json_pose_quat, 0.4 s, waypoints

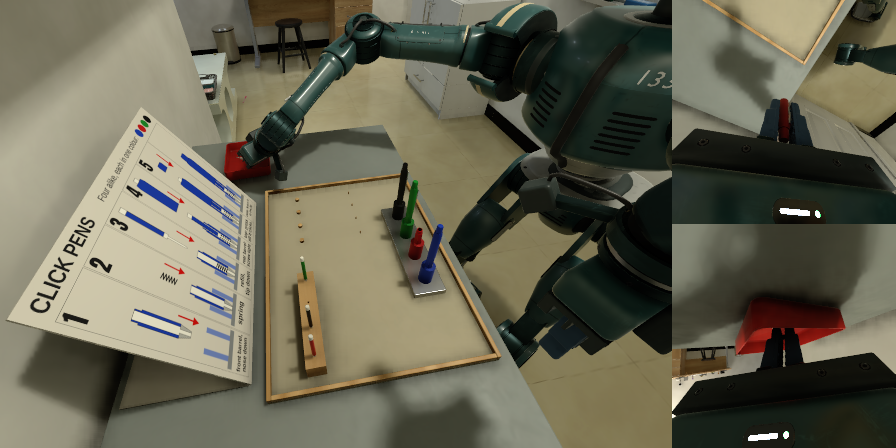R 577 -528 26, 21 -68 -70, 95 30 0, 5. L 486 210 199, 1 0 -100, -99 10 -1, 14. Base. Camera 737 210 503, -34 -61 -72, -85 52 -3
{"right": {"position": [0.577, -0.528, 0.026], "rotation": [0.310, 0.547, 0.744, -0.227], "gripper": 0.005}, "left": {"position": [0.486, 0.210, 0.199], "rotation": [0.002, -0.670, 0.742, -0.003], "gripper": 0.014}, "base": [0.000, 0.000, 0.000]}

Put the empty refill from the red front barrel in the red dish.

{"right": {"position": [0.577, -0.528, 0.027], "gripper": 0.018}, "left": {"gripper": 0.008}}
